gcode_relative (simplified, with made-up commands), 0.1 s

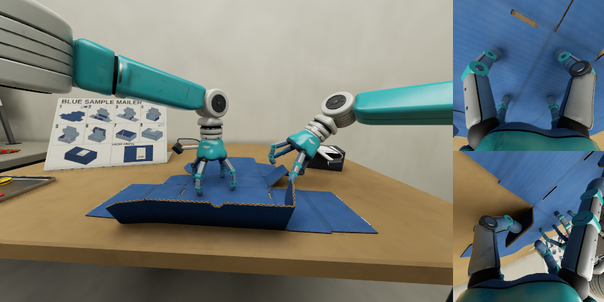R 578 -146 51, 5 65 -75, 7 75 66, 32, tips 0 -22 111, 95 0 109, 0 23 111, -96 0 109. L 567 41 14, 0 0 -100, 44 90 0, 106, tips 0 59 123, 60 0 123, 0 -60 123, -60 0 123. Base. Head 0 14. Camera 170 0 207, 97 0 -25, 0 -100 0

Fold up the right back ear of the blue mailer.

T1 G91 G1 X1.2 Y9.1 Z4.4 A-0.7 B0.3 C0.0 S32.2
T2 G91 G1 X0.0 Y0.0 Z0.0 A0.0 B0.0 C0.0 S103.4
